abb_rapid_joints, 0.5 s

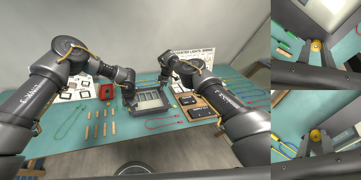R joints 85 4 -121 23 -71 26 41, 686 -249 941, 0 1 -100, -96 28 0, 23. L joints 99 -5 -128 89 -51 10 -50, 494 15 941, 0 0 -100, -82 -57 0, 23. Torso joints 838. Base. Camera 130 -3 1533, 67 -3 -74, -5 -100 0
T_ROB_R: MoveAbsJ [84.7,4.0,-120.8,23.4,-71.0,26.2,41.4], vmax, fine, tool0;
T_ROB_R: g_MoveTo 23.5;
T_ROB_L: MoveAbsJ [99.3,-5.5,-128.3,89.4,-51.0,9.7,-50.3], vmax, fine, tool0;
T_ROB_L: g_MoveTo 23.5;
Set_torso [838.3];
Set_base [0.0,0.0,0.0];

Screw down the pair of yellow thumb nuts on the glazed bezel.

T_ROB_R: MoveAbsJ [84.6,4.0,-120.7,23.4,-70.9,25.7,109.8], vmax, fine, tool0;
T_ROB_R: g_MoveTo 19.7;
T_ROB_L: MoveAbsJ [99.3,-5.5,-128.4,89.4,-50.8,9.6,-118.9], vmax, fine, tool0;
T_ROB_L: g_MoveTo 19.7;
